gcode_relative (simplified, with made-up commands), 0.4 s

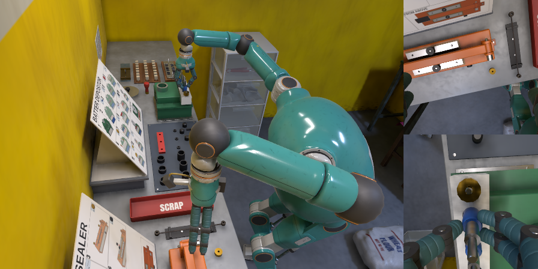R 530 -376 158, -1 -1 -100, 96 28 -2, 15, tips 0 -17 146, 12 15 147, -12 15 147. L 394 464 301, 0 0 -100, 0 -100 0, 126, tips 0 75 145, 12 -74 147, -12 -74 147. Base. Camera 397 858 862, 2 -78 -63, -99 -8 7

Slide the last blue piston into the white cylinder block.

T1 G91 G1 X-0.1 Y0.1 Z-9.9 A0.0 B0.0 C0.0 S0.6
